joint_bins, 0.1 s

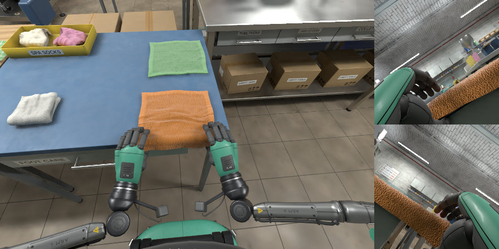R joints 33 52 -93 114 -82 -76 120, 411 -101 789, 86 16 -48, 47 9 88, 66, tips 15 7 125, 21 88 126, 4 87 125, -13 88 122, -28 88 109. L joints 19 52 -77 118 -85 -68 115, 405 95 800, 85 -15 -50, -49 8 -87, 50, tips 15 -15 125, 21 -80 125, 4 -80 126, -12 -80 122, -28 -83 110. Torso joints 226. Base. Head -5 47. Camera 140 -6 1265, 57 -5 -82, -8 -100 1

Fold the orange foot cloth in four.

128 128 128 128 128 128 128 156 128 130 128 128 126 128 128 126 128 128 126 128 128 125 128 128 128 127 129 128 127 128 110 128 127 128 128 130 128 128 131 128 128 130 128 128 130 127 128 128 128 128 128 128
